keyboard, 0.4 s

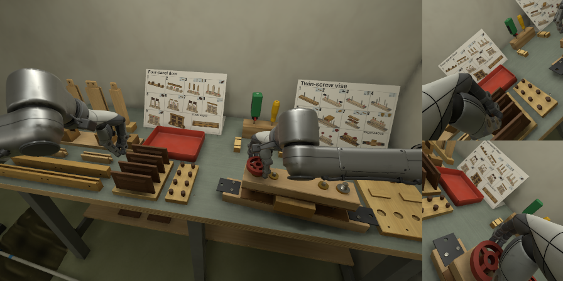R 146 444 459, 1 100 1, -19 -1 98, 69, tips 11 7 134, 25 93 136, 7 91 135, -11 44 71. L -251 361 426, 0 100 0, -32 0 -95, 0, tips 18 -45 134, 26 -55 135, 6 -53 135, -11 -45 65. Base. Head -1 37. Camera 1414, 0 61 79, 100 0 0

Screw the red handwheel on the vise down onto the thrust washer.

R> a1 e15 x18 thumb 1 13 0 index 0 -4 0 middle 0 -4 -1 ring 0 0 -3
